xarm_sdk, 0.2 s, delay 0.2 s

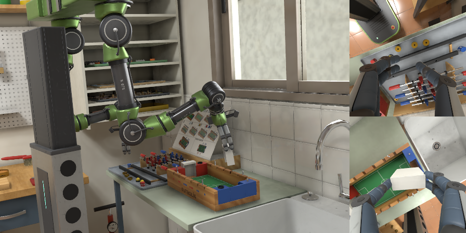R 459 -385 243, 15 -17 -97, -59 -81 5, 64, tips 0 -40 145, 12 41 146, -12 41 146. L 349 243 156, 0 0 -100, 58 82 0, 33, tips 0 26 145, 12 -24 147, -12 -24 146. Base. Camera -653 -1521 589, 60 79 -13, 79 -61 -7
right.set_servo_cartesian([458.8, -385.0, 242.6, 177.2, -12.9, -35.3])
right.set_gripper_position(431)
right.move_thumb(0.0, -39.8, 144.9)
right.move_index(11.5, 41.2, 146.4)
right.move_middle(-11.5, 41.2, 146.4)
left.set_servo_cartesian([349.0, 242.6, 156.5, 179.9, 0.2, 144.8])
left.set_gripper_position(220)
left.move_thumb(0.0, 25.6, 145.3)
left.move_index(11.5, -24.2, 146.5)
left.move_middle(-11.5, -24.1, 146.4)
base.move(0.0, 0.0, 0.0)

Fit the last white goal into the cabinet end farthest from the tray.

right.set_servo_cartesian([455.3, -410.6, 242.7, 176.5, -1.1, -65.3])
right.set_gripper_position(332)
right.move_thumb(0.0, -17.5, 140.1)
right.move_index(11.5, 22.1, 143.4)
right.move_middle(-11.5, 22.1, 143.4)
left.set_servo_cartesian([348.9, 242.7, 156.5, 179.9, 0.2, 144.8])
left.set_gripper_position(224)
left.move_thumb(0.0, 25.9, 145.4)
left.move_index(11.5, -24.6, 146.6)
left.move_middle(-11.5, -24.3, 146.6)
base.move(-0.1, -0.1, 0.0)
